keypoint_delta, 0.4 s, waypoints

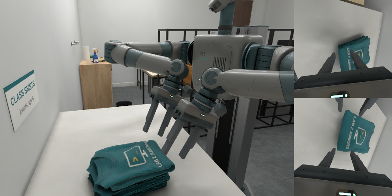R 24 368 689, -38 89 -27, -81 -46 -38, 63. L 87 366 543, -45 89 -9, -83 -46 -33, 63. Base. Camera 489, 0 32 95, 100 0 0

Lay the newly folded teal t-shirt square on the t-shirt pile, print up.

R489441502529504514512516506 L496441484511517518533504513 B500500500
